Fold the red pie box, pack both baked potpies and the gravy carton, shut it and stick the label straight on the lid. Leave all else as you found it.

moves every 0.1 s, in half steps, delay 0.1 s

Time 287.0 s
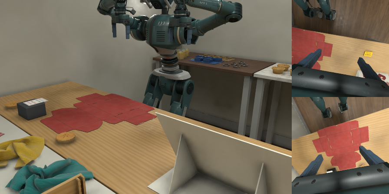C518 R462539648501600499569499428110e432496717 L541541605499600500569501427110e615504621

B508497502
hold
hold
hold
hold
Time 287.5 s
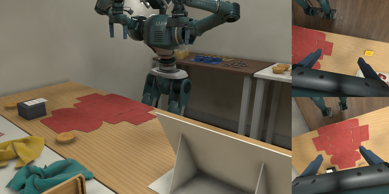C518 R460539647501600499569499428110e428496714 L540541604499600500569501428110e611504620

hold
hold
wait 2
R504502499500502497500
R511506497497506492500
R520510494495510485500
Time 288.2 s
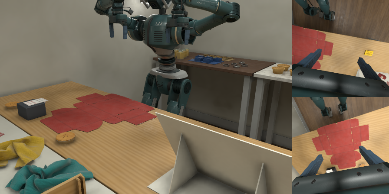C518 R460539647501600499569499428110e428496714 L539541604499600500569501428110e611504620

R527514492497516477500e490512504
R537516491498520470500e489514506
R544514489498526465500e485518507
R551512488499532458500e479524510
R556506485501540450500e476530510
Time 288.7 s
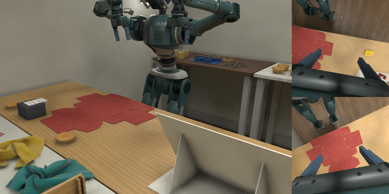C518 R468543645523597495555483418110e425500715 L539541604499600500569501428110e611504620

R559500482505546443500e475534512
R558490478509552436500e473538516
R555480475516556429500e473542516
R546470469523560425500e473546519
R535462464531564419500e474548522
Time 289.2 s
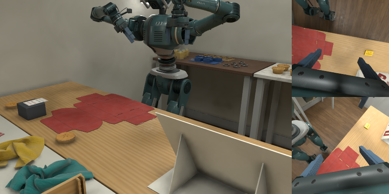C518 R483541640565574480501473404110e418509719 L539541604499600500569501428110e611504620

R518456459539568413500e474550525
R493454452546570409500e474550530
R469460448555570403500e476552530
R445472444560568400500
R421490443566568394500
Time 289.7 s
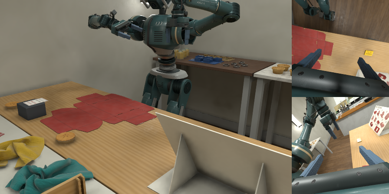C518 R485531628583524450445535424110e412522726 L539541604499600500569501428110e611504620

R403512448569568391500
R386540457570568390500
R375568468572568388500
R375596485570568390500
R378624505572568391500
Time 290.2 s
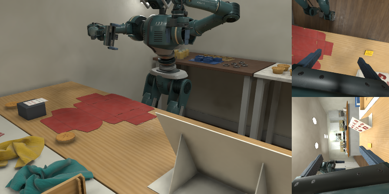C518 R458537616547500412495600497110e408536736 L539541604499600500569501428110e611504620

R389644529570570395500e495538545
R403658551568570401500e499538541
R424666573565572407500e501536542
R444668593564572414500e502532541
R464658610562568424500
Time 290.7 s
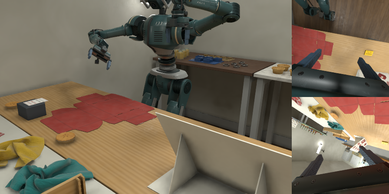C518 R431576626500538408584549521110e407548748 L539541604499600500569501428110e611504620

R482646622562566432500
R498630629560564441500
R511612633559560451500
R519592630553554459500
R523574623550548465500
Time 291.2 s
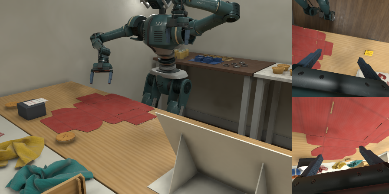C518 R428612658492584446596492473110e408554758 L539541604499600500569501428110e611504620

R526556611546542472500
R524540599542534479500
R524530584535528484500
R521522568528522488500
R515514551521516493500
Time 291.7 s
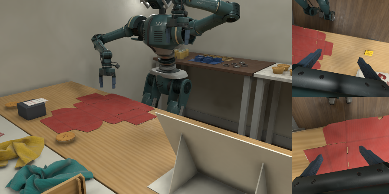C518 R435627687501599485576489436110e409557765 L539541604499600500569501428110e611504620

R510506532514510494500
R505502515
R501500504503502500500
hold
hold
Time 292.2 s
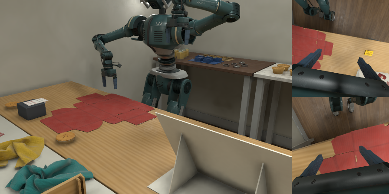C518 R437628695504600496570494429110e410557766 L539541604499600500569501428110e611504620

hold
L503528506500500500460
L506560514
L509586517501500501500
L510592518e520596486
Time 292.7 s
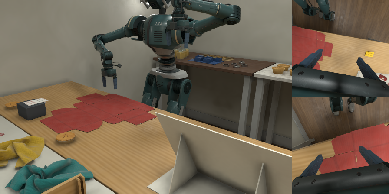C518 R437628695504600496570494429110e410557766 L540547605499600500569501428101e612509619

L507582518e517568497
L505566518e516512512
L505560515e519478521
L507568515501500501500
L510586518
